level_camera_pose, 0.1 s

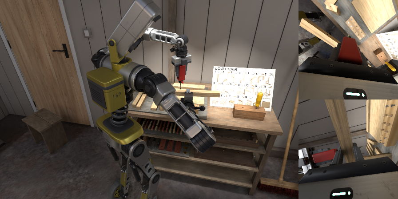R 215 630 1062, 15 -2 99, 0 100 2, 30. L 177 524 1127, 3 100 6, 94 -5 33, 42. Base. Camera 1620, -2 53 85, 100 4 0
R554658516515498599500600502030 L544631532503600506594495533042 B500500500

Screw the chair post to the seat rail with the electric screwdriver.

R554657516515498599500600502019 L546642538503600501589497545032
